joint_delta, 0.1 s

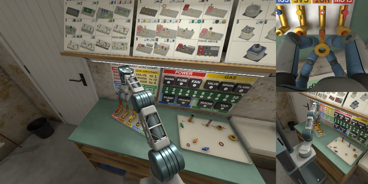R joints -36 1 50 39 -1 91 11, 612 391 179, 0 0 -100, 91 42 0, 28, tips 0 -23 157, 24 0 156, 0 24 157, -23 0 157. Torso joints 550. Base. Camera 25 180 735, 78 15 -61, 19 -98 0

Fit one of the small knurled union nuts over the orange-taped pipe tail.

R500498493533512474490485t500509496i486499493m500486493r515499493 B500500500
